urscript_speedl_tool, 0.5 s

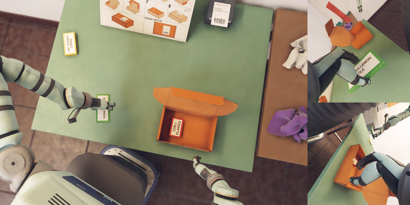R 197 1238 -22, 23 89 38, -86 0 52, 34, tips 13 16 104, 18 62 106, 4 63 105. L -214 1249 205, 0 100 1, -100 0 -3, 52, tips 13 -6 105, 17 -70 105, 3 -70 105. Base. Camera 2160, 0 98 18, 100 0 0

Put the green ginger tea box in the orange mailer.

speedl(in_tool([0.000, -0.001, 0.001, 0.00, 0.00, 0.00]), a=5) # right
rq_move(149) # right
set_thumb([0.000, 0.000, 0.000]) # right
set_index([0.000, 0.000, 0.000]) # right
set_middle([0.000, 0.000, 0.000]) # right
speedl(in_tool([0.068, -0.231, 0.010, -0.01, 0.01, 0.19]), a=5) # left
rq_move(139) # left
set_thumb([0.000, 0.000, 0.000]) # left
set_index([0.000, 0.000, 0.000]) # left
set_middle([0.000, 0.000, 0.000]) # left
set_base([0.000, 0.000, 0.000])
